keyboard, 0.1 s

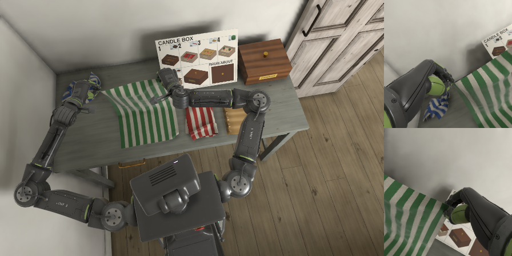R -156 958 609, -31 87 38, -25 -46 85, 0, tips 17 44 122, 24 55 125, 5 51 123, -10 43 56, -22 41 51. L -439 950 557, 22 86 46, 7 46 -89, 0, tips 16 -48 121, 24 -52 125, 5 -48 122, -10 -43 56, -22 -42 51. Base. Camera 2052, -2 93 36, 100 2 0

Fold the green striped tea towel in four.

R> a1 f7 w7 L> a1 f8 w6
